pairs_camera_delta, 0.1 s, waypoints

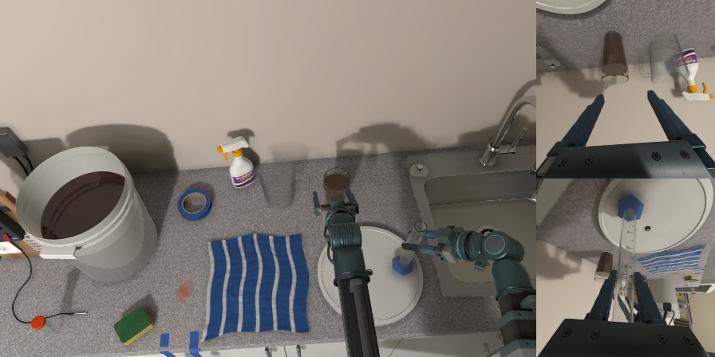R 370 160 1114, -55 4 84, -58 70 -41, 31. L 176 44 1183, 1 -37 93, -100 9 5, 80. Camera 2149, -9 -56 -83

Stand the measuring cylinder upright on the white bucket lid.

R: position x=+0 y=+0 z=+1 rotation rx=+0.0 ry=-0.1 rz=-0.1 grip=-10 | L: position x=+1 y=+0 z=+0 rotation rx=-0.7 ry=+0.0 rz=-0.1
